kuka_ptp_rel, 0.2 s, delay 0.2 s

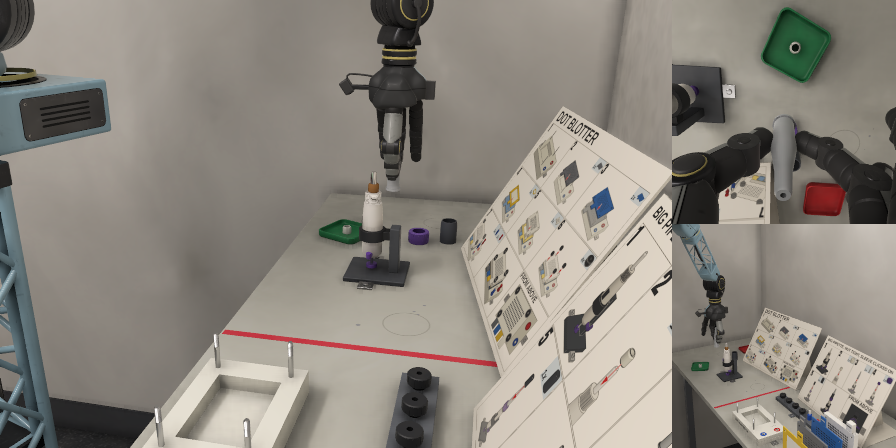R joints 51 39 9 107 -10 35 -53, 516 -450 969, -1 1 -100, 96 28 -1, 17, tips 0 -21 175, 30 101 174, 0 19 177, -30 102 174. Torso joints 602. Base. Camera -500 -879 1250, 83 45 -34, 48 -88 0

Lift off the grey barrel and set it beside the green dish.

PTP_REL {A1 -0.45, A2 2.95, A3 -0.62, A4 -0.54, A5 -0.45, A6 -2.44, A7 0.36}
GRIP(2.5)
SET_index({index_x 0.0, index_y -1.9, index_z 0.8})
